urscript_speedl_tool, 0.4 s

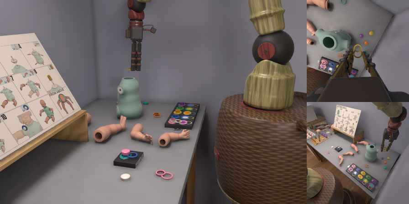R -89 226 1340, -5 100 -1, -20 0 98, 32. Base. Camera 437, 0 29 96, 100 1 0

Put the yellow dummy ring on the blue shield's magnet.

speedl(in_tool([-0.154, -0.170, -0.014, -0.03, 0.08, 0.34]), a=5)
rq_move(205)
set_base([0.000, 0.000, 0.000])
